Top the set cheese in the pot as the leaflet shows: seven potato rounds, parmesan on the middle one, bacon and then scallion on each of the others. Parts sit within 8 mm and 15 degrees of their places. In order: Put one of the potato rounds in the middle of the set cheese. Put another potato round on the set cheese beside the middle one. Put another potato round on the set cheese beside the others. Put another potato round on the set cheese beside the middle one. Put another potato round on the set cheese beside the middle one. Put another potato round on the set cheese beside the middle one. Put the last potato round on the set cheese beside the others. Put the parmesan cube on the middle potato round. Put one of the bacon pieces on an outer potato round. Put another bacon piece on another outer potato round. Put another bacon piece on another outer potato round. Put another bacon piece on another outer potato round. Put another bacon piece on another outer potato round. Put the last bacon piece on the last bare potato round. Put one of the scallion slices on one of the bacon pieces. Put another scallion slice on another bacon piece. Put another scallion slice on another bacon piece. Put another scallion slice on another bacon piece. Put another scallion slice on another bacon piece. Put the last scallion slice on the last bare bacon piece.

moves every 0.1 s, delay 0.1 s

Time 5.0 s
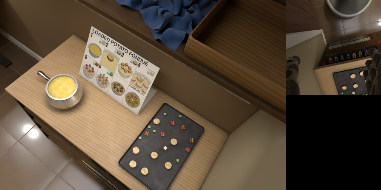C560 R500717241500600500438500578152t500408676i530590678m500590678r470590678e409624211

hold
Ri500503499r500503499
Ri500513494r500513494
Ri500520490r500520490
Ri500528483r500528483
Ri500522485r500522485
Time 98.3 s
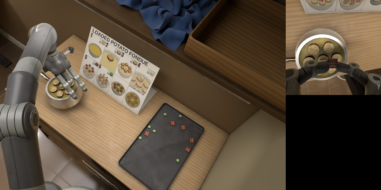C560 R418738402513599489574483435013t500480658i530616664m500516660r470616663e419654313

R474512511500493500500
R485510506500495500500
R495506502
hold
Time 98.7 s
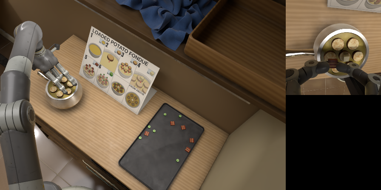C560 R405742407514598490580482443013t500480658i530616664m500516660r470616663e413662318

hold
R500499500
R500500500
R500505499
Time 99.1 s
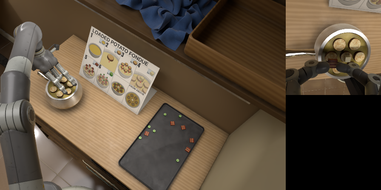C560 R405743408514598490581483443013t500480658i530616664m500516660r470616663e413663318

R501510499
R501511499
R500510499
R500507500e504501502
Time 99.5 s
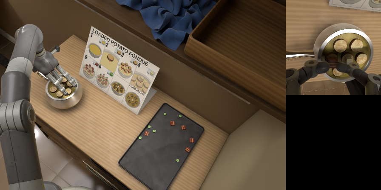C560 R405746407514598490581483443013t500480658i530616664m500516660r470616663e413663318

R500505500
hold
hold
hold
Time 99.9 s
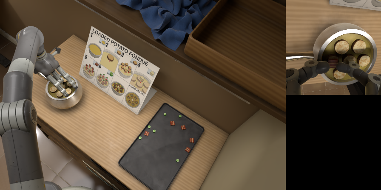C560 R405749407514598490581483443014t500480658i530616664m500516661r470616663e414663319

hold
Rt500501500m500498499
Rt500501500m500499500
Rt500498500m500501500
Rt500497500m500503500
Rt500496500
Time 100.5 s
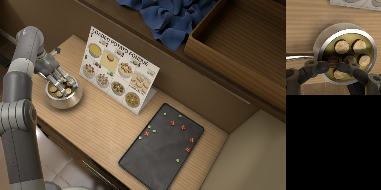C560 R405749407514598490581483443014t500480658i530616664m500517661r470616663e414663319

Rt500499500i500503497m500504500r500503498
Ri500506495r500506496
Ri500507494m500501499r500506495
R502495499i500506495r500505496
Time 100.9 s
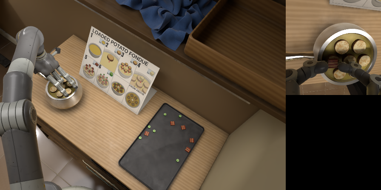C560 R405749407514598490581483443020t500477658i530617663m500520661r470617663e414663319

R504486498
R514479494500498500500r500503498
R528476488500494500500i500501499
R541478482500491501500
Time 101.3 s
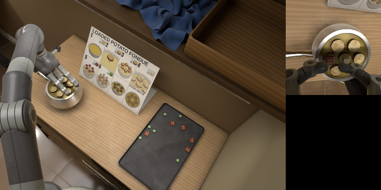C560 R408744406514598490581483445020t500477658i530624658m500520660r470624657e416660317

R551484478500489501500
R556491476500487501500i500501500
R557496476500487501500
R557498476500487501500
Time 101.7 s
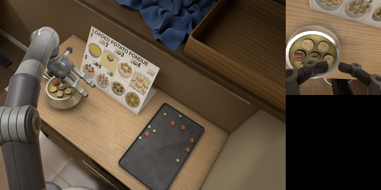C560 R426737398515599493589484457020t500477658i530624657m500520660r470625657e426646305

R556500475500487501500
R556503475500487501500
R557504476500487501500
R557505476500487501500
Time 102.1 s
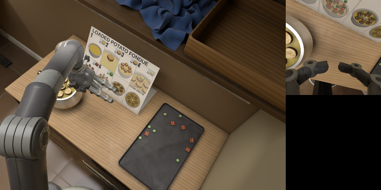C560 R454737386513599497597486479020t500477658i530625657m500520660r470625657e436637294

R557506476500487501500
R556507476500488501500
R557507476500488501500
R557508475500487501500
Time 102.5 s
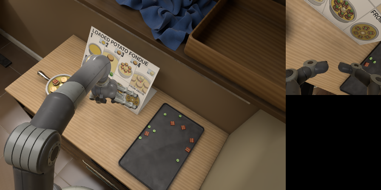C560 R476739376512599500599488496020t500477658i530625657m500520660r470625657e445634287

R557509476500487501500
R556510476500487501500
R556511476500487501500
R556511476500487501500
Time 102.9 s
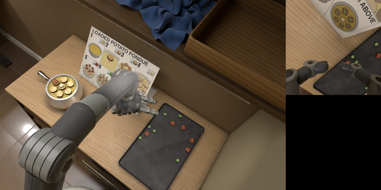C560 R505744364510600502598490519020t500477658i530625657m500520660r470625657e455634283

R556511476500487500500
R556512476499487500500
R556513477499487501500
R556514477500487501500
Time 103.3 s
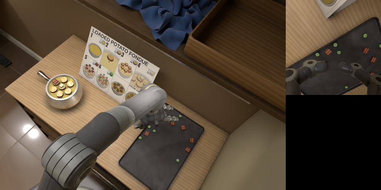C560 R526748354508600503593492537020t500477658i530625657m500520660r470625657e467638282

R555514476500487500500
R555515476500487500500
R555517478500487500500
R551519479500487501500
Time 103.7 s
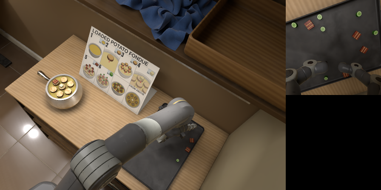C560 R554755342505600504582494557020t500477658i530625657m500520660r470625657e482645281

R544518481499487500500
R533516486499489500500
R520514492500491500500
R509510496500494499500
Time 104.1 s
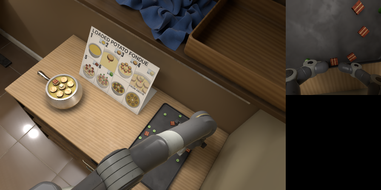C560 R572763334503600503570496571020t500477658i530625657m500520660r470625657e496657279

R503504498500498499500
hold
R500500500
hold
R500503500t500498500m500502500
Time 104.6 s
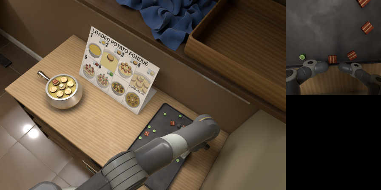C560 R576766333503600503565496576020t500477658i530625657m500520660r470625657e499659279

R500509500
R500514500t500498500m500502500
R500515500
R500512500
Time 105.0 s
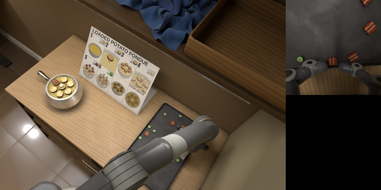C560 R576769333503600503565496576023t500476658i530625657m500522660r470625657e499660280

R500508500
R500504500
hold
hold
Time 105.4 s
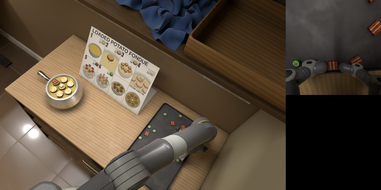C560 R576774333503600503565496576024t500475658i530625657m500523660r470625657e500662280

hold
Rt500506500m500495500
hold
Rm500495500
Rt500504500m500495500
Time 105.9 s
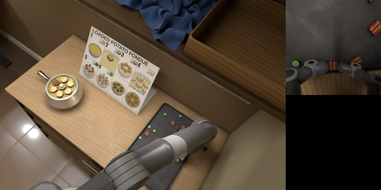C560 R576774333503600503565496576017t500479658i530625657m500519660r470625657e500662280

Rt500499499m500499499
Ri500497502m500498499r500498502
R500499500i500496503r500496503
R500497500t500501499i500495504m500498499r500496503
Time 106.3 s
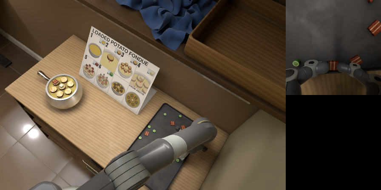C560 R576774333503600503565496576015t500479658i530623659m500518660r470624658e500662280

R498492501i500495504r500497502
R495485502i500495504r500495504
R488477505500503500500
R478472510500508500500t500501500i500498502
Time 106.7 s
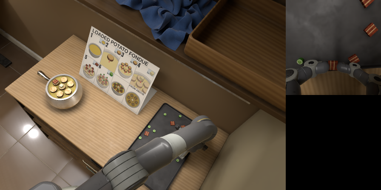C560 R575770333503600503565495576015t500479657i530618662m500517660r470619661e499660280

R466470516500513500500
R457471521500517500500
R452474523499519501500
R449477524499520501500
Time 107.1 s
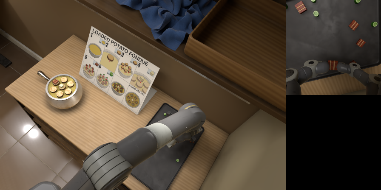C560 R558756341504600503581495559015t500479658i530616664m500517660r470616664e487649281

R448481526499520500500
R447483526500519500500
R448485525500519501500
R448487525500519501500
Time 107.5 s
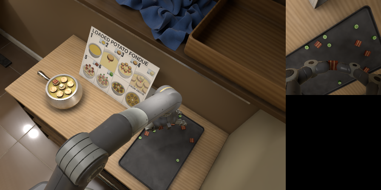C560 R535748353505600502595495531015t500479658i530616664m500517660r470616664e472641284

R447489526500519501500
R446490526499520501500
R446490526499518500500
R446491526500513500500
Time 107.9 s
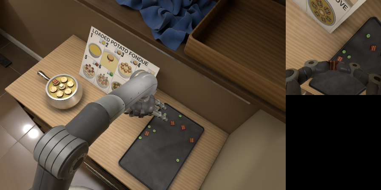C560 R512742365505600500600495501015t500479658i530616664m500517660r470616664e460637287

R447492526500508500500
R447493526
R446494527500500501500
R446495526
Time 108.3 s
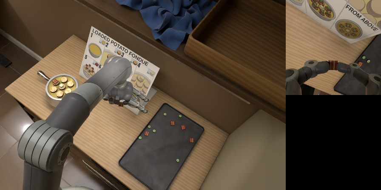C560 R488739377505600499599495491015t500479658i530616664m500517660r470616664e450637290

R446496526
R445497526
R445498526e487508514
R446499526
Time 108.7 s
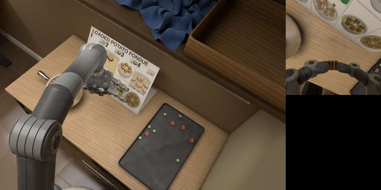C560 R467738387505600499600495491015t500479658i530616664m500517660r470616664e443639296

R447500526
R445501526
R446502526
R447504526
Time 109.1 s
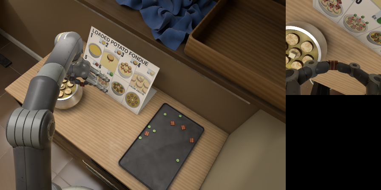C560 R439737401504600499600495491015t500479658i530616664m500517660r470616664e436644304

R450506524
R456508521
R468510516
R481511509
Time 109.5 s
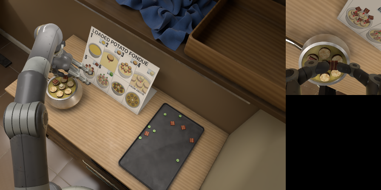C560 R419740411505600499600495492015t500479658i530616664m500517660r470616664e427654314

R491508504
R496503502
hold
hold
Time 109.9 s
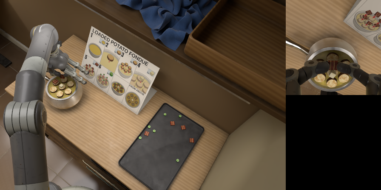C560 R415743413505600499600495491015t500479658i530616664m500517660r470616664e424658317

hold
hold
R501505499
R501510500
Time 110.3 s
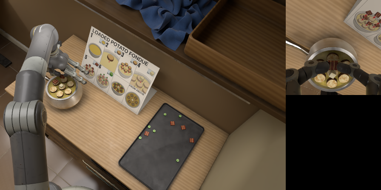C560 R415744413504600500600496492015t500479658i530616664m500517660r470616664e424658317

R501512500
R501511500
R501507500
R500504500
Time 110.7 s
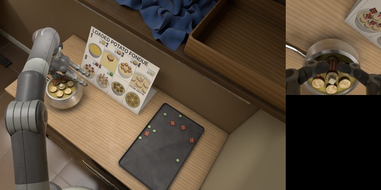C560 R415749413504600499600496491015t500479658i530616664m500517660r470616664e424659317

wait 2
Rm500499500
hold
Rt500499500m500501500
Rt500498500m500502500
hold
Ri500502498m500502500r500502498
R501498500i500505496r500505496
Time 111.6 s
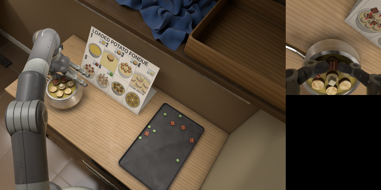C560 R415749413504600500600496492017t500478658i530616664m500519660r470616664e424659317

R502490498i500507494m500501500r500507495
R505481495i500506495r500506495
R515473487i500504496r500504497
R526471478500499500500r500502498
